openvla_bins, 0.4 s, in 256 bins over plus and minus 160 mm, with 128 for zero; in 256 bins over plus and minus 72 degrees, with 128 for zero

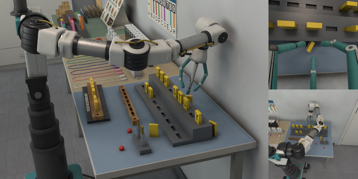R 243 -3 1709, -19 86 47, 22 -43 87, 47, tips 0 -30 200, 25 15 199, -26 15 199. Base. Camera 813, -6 -91 -42

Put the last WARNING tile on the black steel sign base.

128 131 130 128 128 128 64 128 131 128 126 127 128 130 127 128 128 128 128
